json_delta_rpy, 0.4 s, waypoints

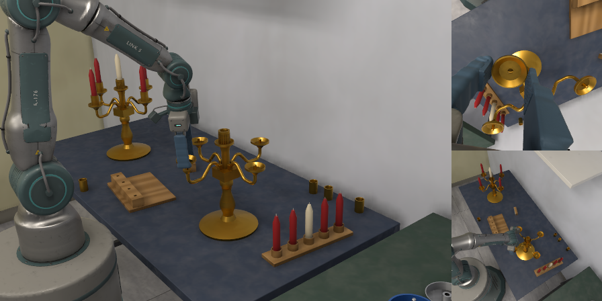R 431 -23 269, 16 11 -98, 69 70 19, 54. Base. Camera -338 -1149 841, 58 72 -39, 77 -64 -5

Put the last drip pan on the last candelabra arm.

{"arm": {"position": {"x": 0.3, "y": -0.2, "z": -9.8}, "grip": 0.49}, "base": {"forward": 0.0, "left": -0.2, "turn_left": 0.0}}
